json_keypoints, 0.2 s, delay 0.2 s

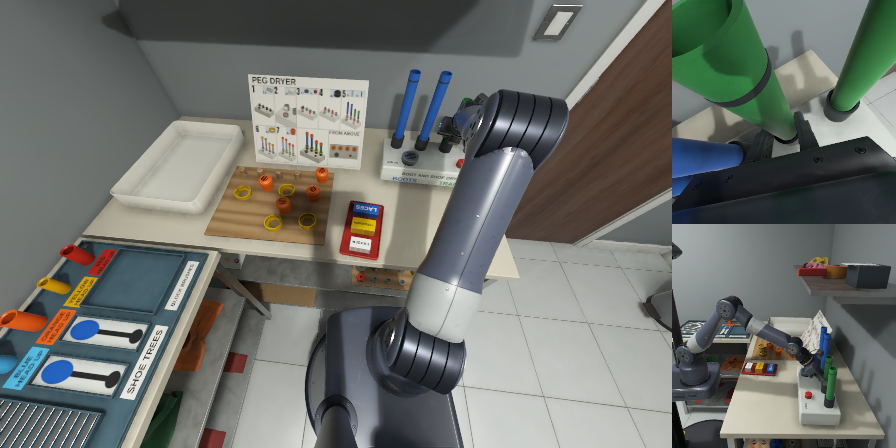R 732 -256 136, 66 -24 -71, -35 -94 -1, 31. Base. Head 0 56. Camera 13 153 643, 56 0 -83, 0 -100 0
{"arm": {"points": [652.0, -227.3, 221.2, 740.6, -232.5, 136.5, 722.6, -280.3, 136.1]}, "base": [0.0, 0.0, 0.000], "head": [0.000, 0.978]}

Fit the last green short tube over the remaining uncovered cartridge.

{"arm": {"points": [651.9, -227.3, 221.1, 746.4, -214.7, 135.7, 715.0, -298.2, 135.2]}, "base": [-0.1, -0.1, 0.000]}
